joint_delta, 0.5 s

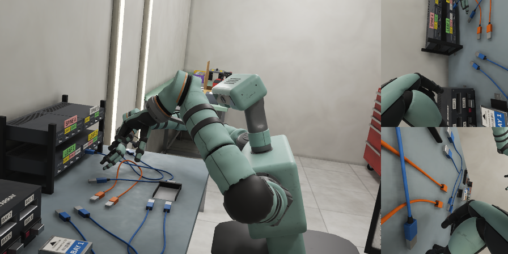R joints 97 66 -65 96 135 -51 -79, 624 -74 66, 62 33 -71, -47 88 0, 26, tips 13 12 105, 13 66 105, 5 36 62. L joints -49 111 115 114 129 -105 32, 448 346 260, 28 41 -87, -82 57 0, 59, tips 13 10 103, 13 -86 105, 5 -37 63. Torso joints 109. Base. Camera 204 1256 561, 10 -97 -23, -98 -13 11

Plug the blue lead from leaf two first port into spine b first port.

R500502484501510517473501t500500500i500500500m500500500 L502501502498503495502501t500500500i500498499m500500500 T499 B500500500
